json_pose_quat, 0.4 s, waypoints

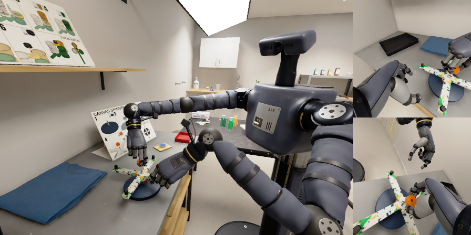R 654 -84 132, 0 0 -100, -11 99 0, 25, tips 15 27 124, 24 66 125, 6 68 125, -10 43 56, -22 42 51. L 595 73 149, 15 -48 -86, -95 -32 1, 39, tips 15 -10 124, 15 -83 126, 6 -44 74, -10 -40 66, -22 -39 60. Camera 694 555 512, -28 -92 -28, -96 28 2
{"right": {"position": [0.654, -0.084, 0.132], "rotation": [0.001, -0.056, 0.998, -0.001], "gripper": 0.025, "thumb": [0.015, 0.027, 0.124], "index": [0.024, 0.066, 0.125], "middle": [0.006, 0.068, 0.125], "ring": [-0.010, 0.043, 0.056], "little": [-0.022, 0.042, 0.051]}, "left": {"position": [0.595, 0.073, 0.149], "rotation": [0.155, 0.784, -0.563, 0.210], "gripper": 0.039, "thumb": [0.015, -0.010, 0.124], "index": [0.015, -0.083, 0.126], "middle": [0.006, -0.044, 0.074], "ring": [-0.010, -0.040, 0.066], "little": [-0.022, -0.039, 0.060]}}

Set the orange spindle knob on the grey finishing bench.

{"right": {"position": [0.666, -0.126, 0.191], "rotation": [0.001, 0.065, 0.998, -0.002], "gripper": 0.010, "thumb": [0.017, 0.042, 0.120], "index": [0.023, 0.059, 0.123], "middle": [0.006, 0.059, 0.122], "little": [-0.021, 0.041, 0.051]}, "left": {"position": [0.628, -0.016, 0.138], "rotation": [0.161, 0.771, -0.578, 0.213], "ring": [-0.010, -0.040, 0.067], "little": [-0.021, -0.039, 0.059]}}
